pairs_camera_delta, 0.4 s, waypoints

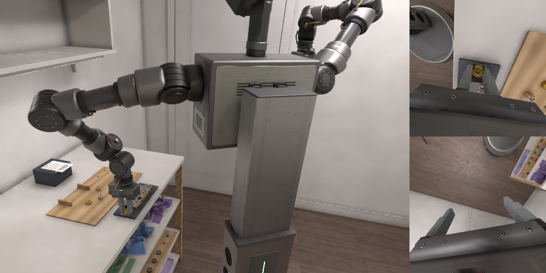R 471 -295 1380, -4 92 39, -95 8 -29, 110. L -312 290 1101, -4 92 39, -96 -15 25, 23. Base. Camera 742, 4 -92 -39

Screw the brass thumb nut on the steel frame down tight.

R: position x=+0 y=+0 z=+0 | L: position x=+0 y=+0 z=+0 rotation rx=-1.3 ry=+27.4 rz=+11.7 grip=+15 | base forward=+0 left=+0 turn_left=+0.0
